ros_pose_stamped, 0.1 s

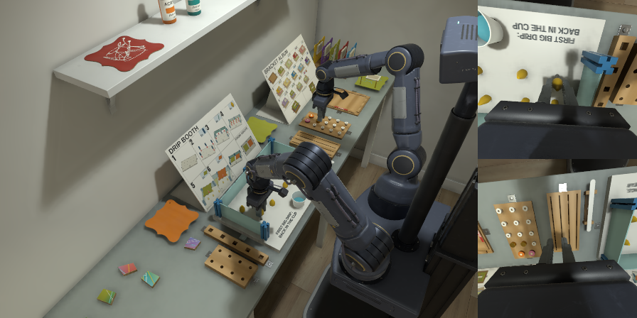R 447 -370 132, 0 1 -100, 0 100 1, 16. L 444 147 51, -1 0 -100, 0 100 0, 20. Base. Camera 12 834 1097, 43 -58 -69, -83 -55 -6
right_pose: {position: {x: 0.4468, y: -0.3700, z: 0.1319}, orientation: {x: 0.000, y: -1.000, z: -0.003, w: 0.000}}
right_gripper: {position: 0.0158}
left_pose: {position: {x: 0.4438, y: 0.1474, z: 0.0509}, orientation: {x: 0.000, y: -1.000, z: -0.001, w: 0.005}}
left_gripper: {position: 0.0205}
base: {forward: 0.0000, left: 0.0000, turn_left: 0.000}

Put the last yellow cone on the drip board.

left_pose: {position: {x: 0.4440, y: 0.1478, z: 0.0413}, orientation: {x: 0.000, y: -1.000, z: -0.001, w: 0.004}}
left_gripper: {position: 0.0005}
base: {forward: 0.0001, left: -0.0001, turn_left: 0.000}
